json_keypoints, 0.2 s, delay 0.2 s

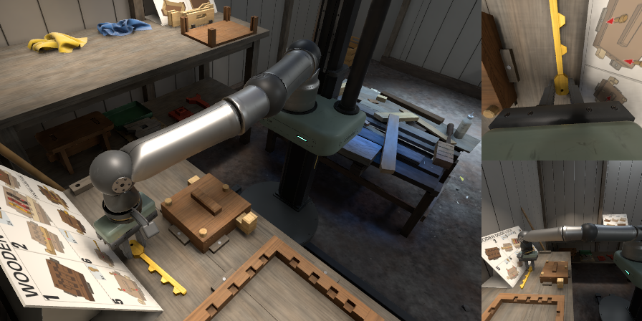R 756 98 15, 0 0 -100, 100 9 0, 25. Base. Camera 911 508 622, -58 -49 -66, -68 73 6
{"arm": {"points": [755.9, 97.9, 134.6, 733.7, 95.9, 14.5, 778.7, 99.9, 14.6]}, "base": [0.0, 0.0, 0.000]}

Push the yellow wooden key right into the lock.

{"arm": {"points": [753.3, 95.3, 160.5, 736.3, 93.7, 40.4, 771.2, 96.8, 40.5]}, "base": [0.0, -0.1, 0.000]}
